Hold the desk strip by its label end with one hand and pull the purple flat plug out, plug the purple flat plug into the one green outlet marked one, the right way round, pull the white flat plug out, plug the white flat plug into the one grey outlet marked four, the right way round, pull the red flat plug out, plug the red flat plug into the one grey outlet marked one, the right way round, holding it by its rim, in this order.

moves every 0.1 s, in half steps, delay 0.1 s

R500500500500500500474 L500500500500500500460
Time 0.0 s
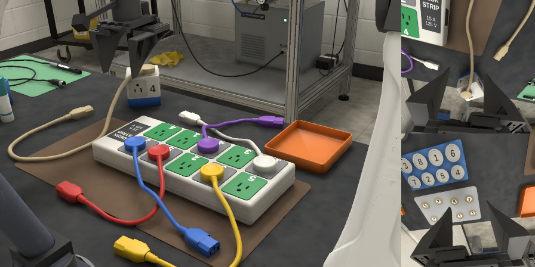C528 R573579378498600498421500561075 L455580468499600498421501561075

R494498502502498499500 L502496496500500497460
R487494506502496496500 L505492491502498493460
R472492513503492495500 L506490485502496490460
R454490523506486495500 L508490478504496486500
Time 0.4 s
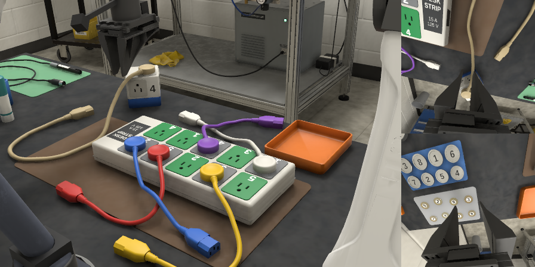C528 R571578379499600499420500559049 L455580467502600498420502561011

R438492531509480492500 L510492471503496482500
R427494535511476491500 L512494464500496479500
R414498544511470491500 L516496457499496474500
R406500547514468491500 L518498453499496474500
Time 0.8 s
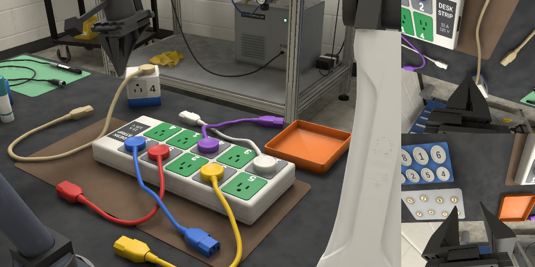C528 R558577386503600505412501547049 L457579461514599499419512558000

R396504551515466493500 L517502449500494472500
R391506550516466494500 L516504447497496471500
R390510553516468494500 L516506447497498471500
R388514553516468494500 L517508446496498470500
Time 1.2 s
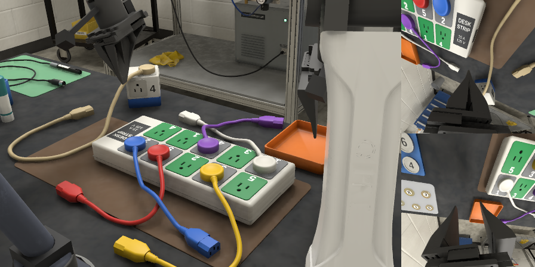C528 R537579396505599515403501525049 L460579452532595499421527555000

R389512554516470497500 L516512445494498471500
R393512553516474497500 L516512447492500475500
R400516552514478498500 L517514452492502478500
R408516549513480500500 L514514457492502481500
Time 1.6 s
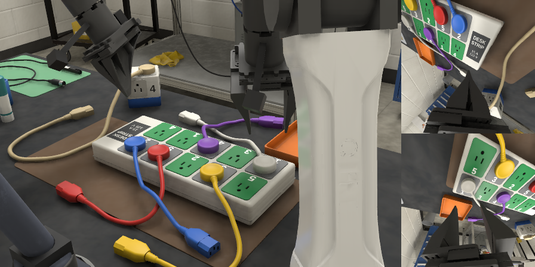C528 R516581407503596527400501506049 L464582442549587495428544553000

R418516543511482501500 L512514461491502484500
R429514536511486501500 L510514465491504486500
R448512528508492501500 L509514474492504491500
R463510521506494500500 L506518482493502495500
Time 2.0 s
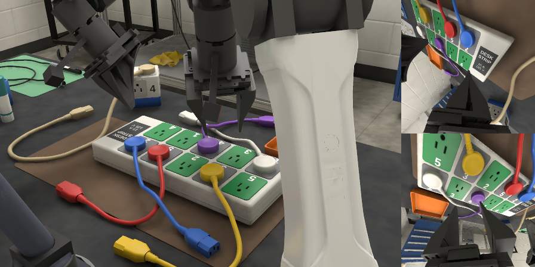C528 R500584414499594534400500495049 L466585435557581489434554552000

R478510514 L503514487493500498500
hold
L502504496
hold
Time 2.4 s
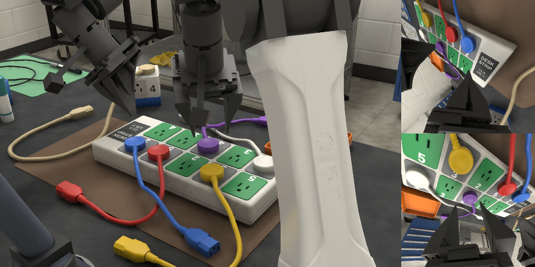C528 R497585416497594535400500492049 L466587433558580487434556550000

hold
R497506505501500502500 L500510497500502503500
R496516508502498506500 L500522500501502504500
R494524508501496507500 L498530501502504506500
R495526504500498506500 L497534500502504506500
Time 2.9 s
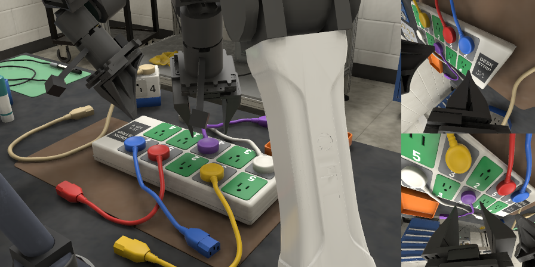C528 R496586417495593537400498492049 L466589433557581487434555551000

R498522504 L499530498
R501524502500500503500 L500526497
R503522500 L500522500501500502500
R503518500 L500520500
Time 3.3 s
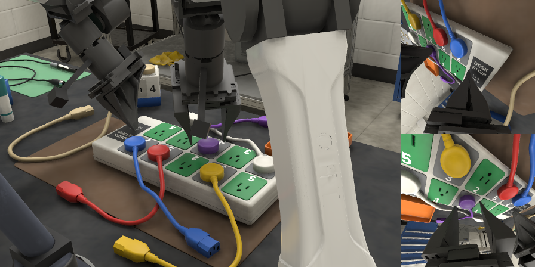C528 R496590417492593537401495491049 L466594433555582487434553553000

R501512502 L499514498
hold
L499510498
hold
R500508500498500501460
R500508500498500501460 L491518492498502507500
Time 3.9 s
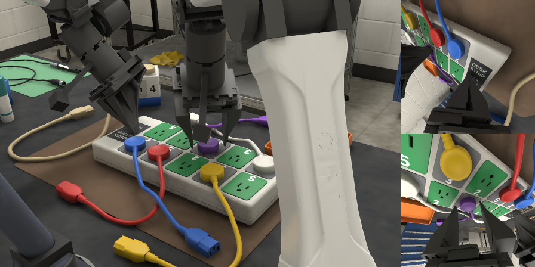C528 R496591417493593537400496491049 L466595433555582487434553553000

R500508500499500498460 L476532487496500514500
R501508502499500498490 L457550476493502526500
R504506502500500500490 L437570462490504537500
R500506500500500500490 L418586452486504548500
R500508500 L401600442484506555500
L393604438482506559500
hold
L397596443485508557500
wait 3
R494470524514500504500 L386604436485508563500
R486434546528500508500 L376612430483510569500
R482406559535498523500 L374612431
R480386569541496531500
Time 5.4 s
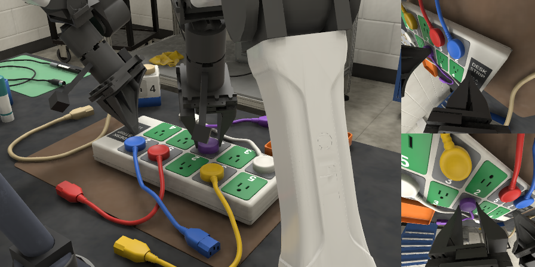C528 R495591418492592537401495491034 L465597432553584486432552552000

R475382570548500507500
R478382571552504485500
R481384571549502506500
R478382571541496536500
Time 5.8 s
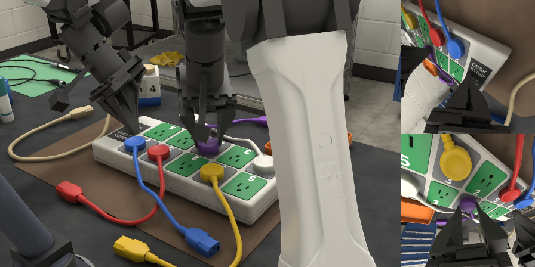C528 R495590418495592538400499491034 L465597432553584486432552552000

R475382570545496520500
R477382569553502489500
R481382571549502506500
R480382569541496536500
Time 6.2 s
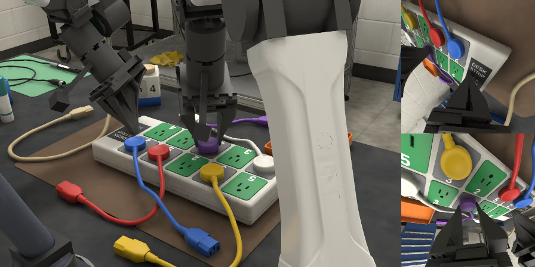C528 R495590418495592538400499491034 L465597432553584486432552552000

R477382569545498520500
R478380571553502489500
R481382571549500506500
R478382571541498536500
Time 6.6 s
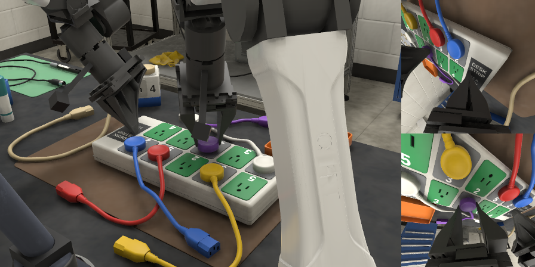C528 R495590418495592538400499490034 L465597432553584486432552552000

R475382570545498520500
R478382571553502489500
R481382571549500506500
R478382571541496539500
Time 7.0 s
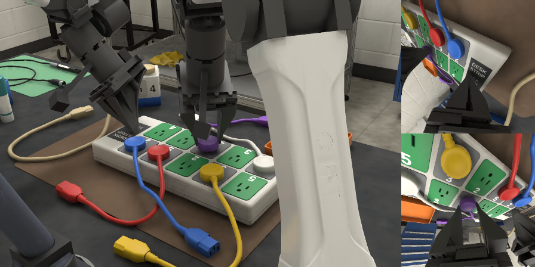C528 R495589418495592538400499491034 L465597432553584486432552552000

R474380569543496532500
R474380569549498506500
R480388572550500497500
hold
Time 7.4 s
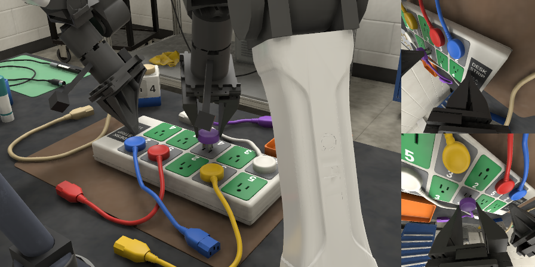C528 R495584419488591540401492491034 L465597432553584486432552552000

hold
hold
hold
R490468513513500503500
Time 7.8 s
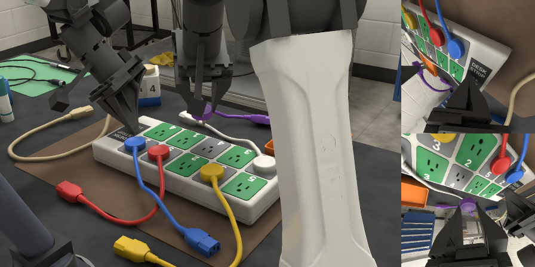C528 R494579425489586549401493490034 L465597432553584486432552552000

R483478511507500502500
R476488509500500500500
R471506509490500498500
R469530503483500496500
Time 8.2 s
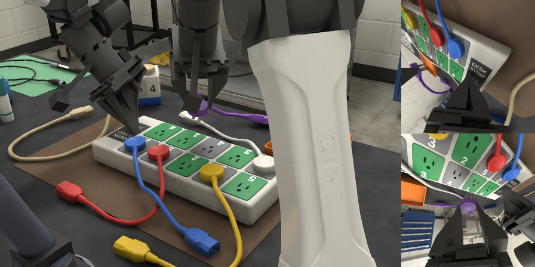C528 R492577425489586550401493490034 L465597432553584486432552552000

R472542498479500494500
R478538495482502494500
R484524500488502495500
R491510502
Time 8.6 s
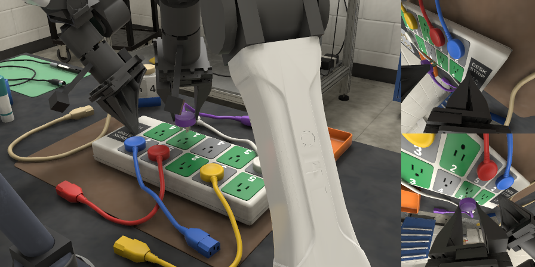C528 R486584425492592539401495491034 L465597432553584486432552552000

R495502504499500498500
hold
hold
R496502501501500502500
